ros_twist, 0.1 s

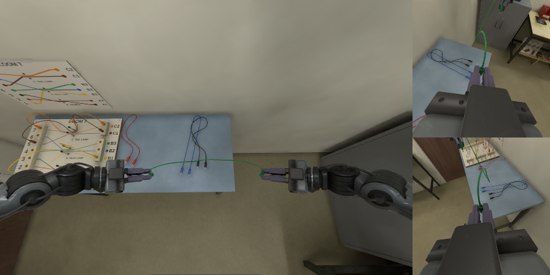R 310 -201 273, 15 85 -50, 99 -17 0, 11. L 310 201 272, 15 -85 -50, -98 -18 0, 11. Base. Head 0 69. Camera 216 0 861, 36 0 -93, 0 -100 0

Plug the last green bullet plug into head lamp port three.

right_twist: {linear: {x: 0.000, y: 0.000, z: 0.000}, angular: {x: 0.00, y: 0.00, z: 0.00}}
right_gripper: {position: 0.000}
left_twist: {linear: {x: 0.000, y: 0.000, z: 0.000}, angular: {x: 0.00, y: 0.00, z: 0.00}}
left_gripper: {position: 0.000}
cmd_vel: {linear: {x: 0.001, y: 0.026}, angular: {z: 0.00}}
head: {pan: 0.00, tilt: 0.00}
